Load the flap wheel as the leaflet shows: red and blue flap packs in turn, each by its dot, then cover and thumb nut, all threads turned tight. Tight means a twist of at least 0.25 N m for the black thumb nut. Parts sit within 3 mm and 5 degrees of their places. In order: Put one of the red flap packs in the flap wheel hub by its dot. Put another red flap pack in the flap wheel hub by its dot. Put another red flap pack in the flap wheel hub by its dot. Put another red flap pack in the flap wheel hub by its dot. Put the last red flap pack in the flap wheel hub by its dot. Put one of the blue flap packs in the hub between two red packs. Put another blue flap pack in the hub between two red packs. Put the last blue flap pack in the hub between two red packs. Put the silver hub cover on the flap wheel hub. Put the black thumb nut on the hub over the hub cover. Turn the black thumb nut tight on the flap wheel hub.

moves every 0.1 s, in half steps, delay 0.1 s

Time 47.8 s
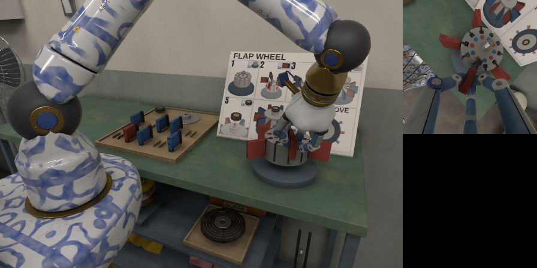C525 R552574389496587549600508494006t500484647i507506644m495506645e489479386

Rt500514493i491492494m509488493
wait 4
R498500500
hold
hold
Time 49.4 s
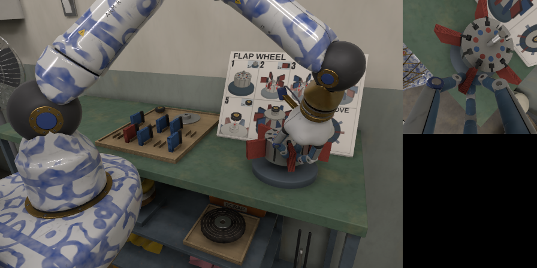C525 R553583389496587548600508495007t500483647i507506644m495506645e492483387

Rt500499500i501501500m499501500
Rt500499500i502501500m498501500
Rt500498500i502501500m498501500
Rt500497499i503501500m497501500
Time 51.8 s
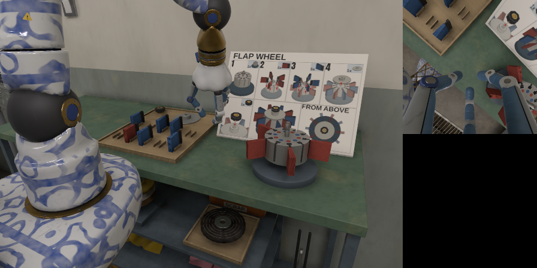C525 R501565420498596527598507479033t500476646i521513646m479512647e443456373

R387498574488508503500
R387498572485510504500
R387500572486510502500
R387512572486510502500
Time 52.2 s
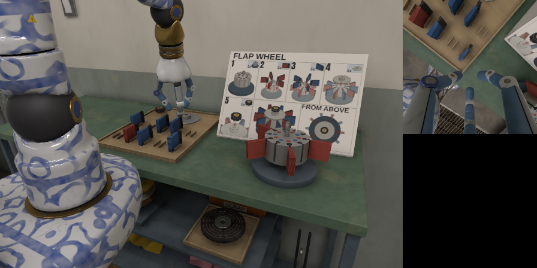C525 R477565435499599516596505472033t500476646i521513646m479512647e440455369

R390526570488510503500
R387546572488510503500e456514590
R389562572488510503500
R396568567488510501500
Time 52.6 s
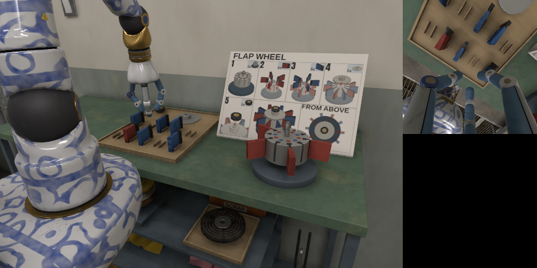C525 R454574449500600506594502466033t500476646i521513646m479512647e431458386

R407566558490510501500
R433550543494506501500
R459532528496504502500
R483514512
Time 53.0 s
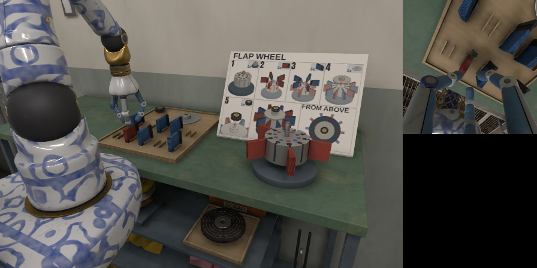C525 R438585458501600499592499461033t500476646i521513646m479512647e422465401

R496504504
hold
hold
hold
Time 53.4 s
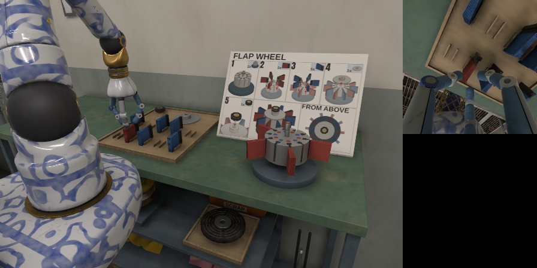C525 R438586459501600500592499461033t500476646i521513646m479512647e421466402

hold
R500506500
R500512498498502500500t500502500i498498500m503498500
R500524498t500505500i496497500m505497500
R500530500498502500500
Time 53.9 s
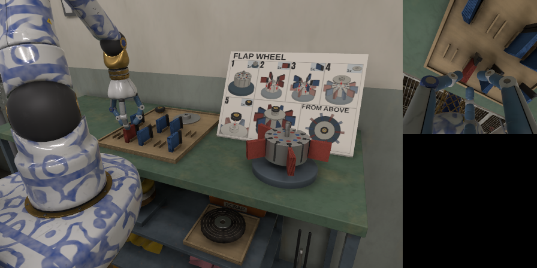C525 R438588459501600499592499460028t500478646i519511647m481511647e421467404

R500528500t500505500i496498500m505497500
R502520500t500504500i496498500m505497500
R500510500t500504500i496498500m505497500
R500504500t500499500i496497500m505497499
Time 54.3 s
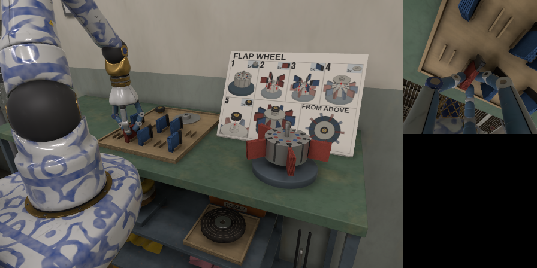C525 R438593459501600498592499460018t500483647i515509647m486508647e420469407

Rt500499500i496497500m501499499
Ri495497500
Ri495497500
Ri495497500m499500500
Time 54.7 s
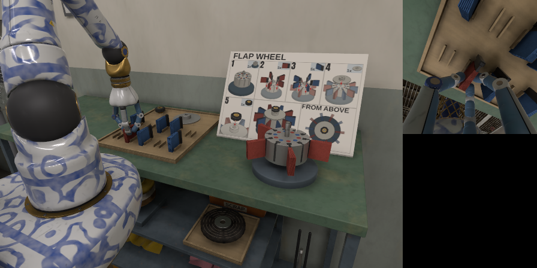C525 R438593459501600498592499460015t500481647i511507647m488507646e420469407

Ri498498499
Rt500506498i494495496m506496497
Rt500512495i488492492m513493493
R500498500t500515493i485490490m516491491
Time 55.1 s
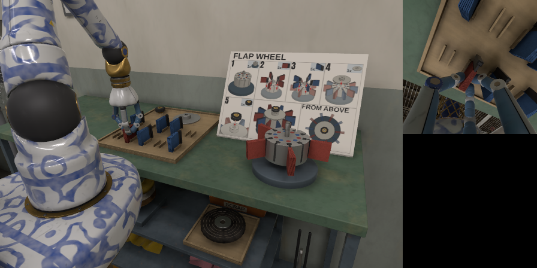C525 R438593459501600498592499460008t500482647i506505646m492506645e420469407

R500486500i488490491m510492493
R504468498500498500500t500514493m508492494
R517438494500490500500i489489491m508492495
R537416490498478500500
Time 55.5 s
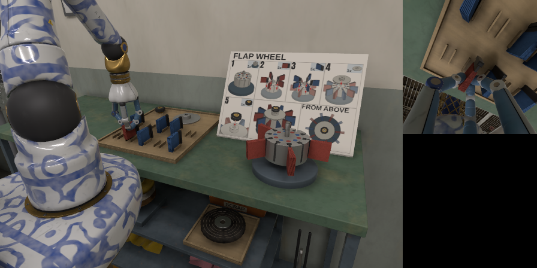C525 R439586458501600499593499463006t500483646i505505645m493505644e422466402

R570406482498458500500
R601410475498438500500
R622430467496424500500i490488492m507491495
R631456466496418500500
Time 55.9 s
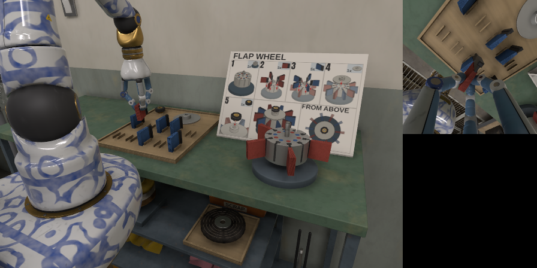C525 R458568454501600498600499502006t500483646i506505645m493505644e432460391

R634478467496416500500
R637492465496416500500
R635498465496418500500
R633500466496418500500i491488492m506491495
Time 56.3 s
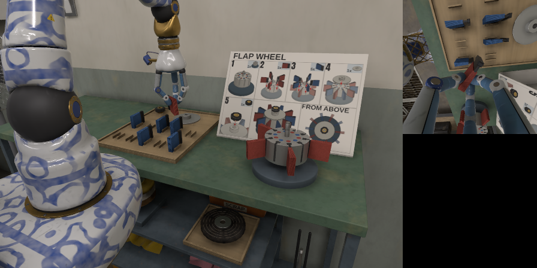C525 R486565447500600497581502559006t500483646i506505646m493505644e441461393

R634500467496416500500
R635500465496416500500
R633498464496416500500
R633498466498416500500i491487492m505491495
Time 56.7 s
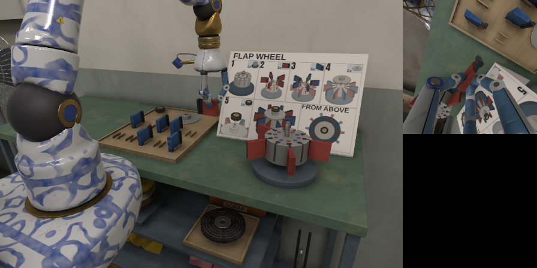C525 R514566440501600495533504594006t500482646i506504645m493505644e455465398

R633500466496416500500
R634500467496418500500
R634498469496418500500t500515493i492487493m504491496
R633498466496418502500
